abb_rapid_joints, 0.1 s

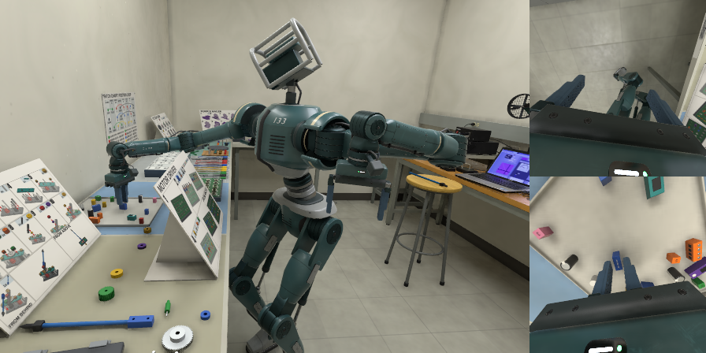R joints 61 45 -58 64 -113 91 63, 554 -384 42, 0 0 -100, 76 65 0, 20. L joints 89 128 -69 141 -73 102 -123, 161 426 224, 0 -1 -100, 66 -75 1, 110. Torso joints 377. Base. Camera 725 825 500, -56 -78 -29, -82 57 5
T_ROB_R: MoveAbsJ [61.4,45.0,-57.5,64.4,-112.5,91.2,63.0], vmax, fine, tool0;
T_ROB_R: g_MoveTo 20.5;
T_ROB_L: MoveAbsJ [89.0,127.9,-68.7,141.1,-73.0,102.1,-123.3], vmax, fine, tool0;
T_ROB_L: g_MoveTo 110.0;
Set_torso [377.1];
Set_base [0.0,0.0,0.0];

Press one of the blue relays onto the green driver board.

T_ROB_R: MoveAbsJ [60.6,44.5,-57.8,63.6,-112.8,89.9,62.6], vmax, fine, tool0;
Set_base [-0.1,0.0,0.0];
